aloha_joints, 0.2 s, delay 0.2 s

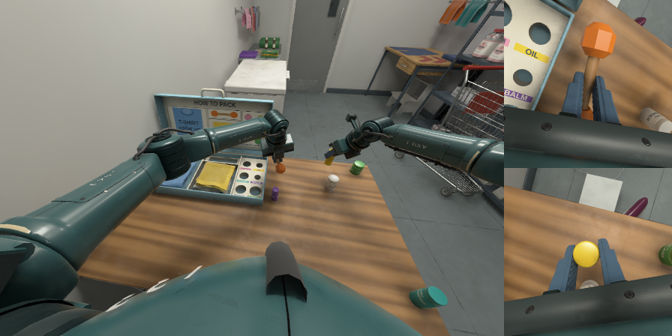R joints 86 38 -102 68 -90 44 5, 662 -231 118, 46 23 -86, 45 -89 1, 27. L joints 75 4 -81 56 -118 70 69, 618 -20 105, 32 -13 -94, 22 -95 21, 13. Torso joints 423. Base. Head 8 45. Camera 110 12 553, 70 10 -71, 14 -99 0
[1.302, 0.063, -1.421, 0.978, -2.051, 1.224, 1.196, 0.12, 1.496, 0.668, -1.788, 1.190, -1.579, 0.763, 0.080, 0.25, 0.423, 0.000, 0.000, 0.000, 0.140, 0.785]

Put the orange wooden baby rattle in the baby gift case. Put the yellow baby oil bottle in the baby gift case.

[1.319, 0.167, -1.414, 1.092, -2.107, 1.314, 1.484, 0.09, 1.514, 0.643, -1.782, 1.215, -1.584, 0.783, 0.087, 0.21, 0.423, 0.000, 0.000, 0.000, 0.142, 0.785]
